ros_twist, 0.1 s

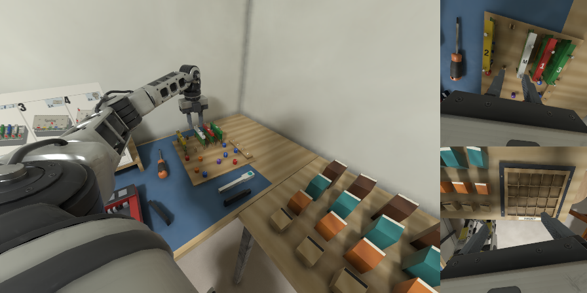R 295 -406 248, 0 0 -100, 0 -100 0, 110. L 485 517 132, -1 -1 -100, 93 -36 0, 37. Base. Head 40 37. Camera 107 56 456, 61 51 -61, 64 -77 0

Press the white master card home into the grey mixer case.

right_twist: {linear: {x: 0.000, y: 0.000, z: 0.000}, angular: {x: 0.00, y: 0.00, z: 0.00}}
right_gripper: {position: 0.110}
left_twist: {linear: {x: 0.071, y: 0.045, z: -0.059}, angular: {x: 0.00, y: 0.00, z: 0.00}}
left_gripper: {position: 0.037}
cmd_vel: {linear: {x: 0.000, y: 0.000}, angular: {z: 0.00}}
head: {pan: 0.00, tilt: 0.00}
